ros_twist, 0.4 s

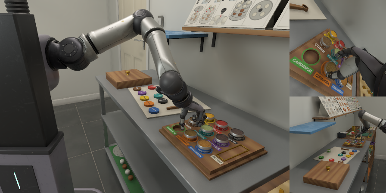R -47 -589 71, 1 -1 -100, 37 -93 1, 55, tips 12 5 104, 20 73 105, 5 73 105, -8 34 51. Base. Camera -619 -427 416, 92 1 -38, 1 -100 0

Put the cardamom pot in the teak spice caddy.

twist: {linear: {x: 0.214, y: -0.028, z: 0.008}, angular: {x: 0.02, y: 0.02, z: 0.13}}
gripper: {position: 0.057}
thumb: {thumb_x: 0.000, thumb_y: 0.000, thumb_z: 0.000}
index: {index_x: 0.000, index_y: 0.000, index_z: 0.000}
middle: {middle_x: 0.000, middle_y: 0.000, middle_z: 0.000}
ring: {ring_x: 0.000, ring_y: 0.000, ring_z: 0.004}
cmd_vel: {linear: {x: 0.000, y: 0.000}, angular: {z: 0.000}}
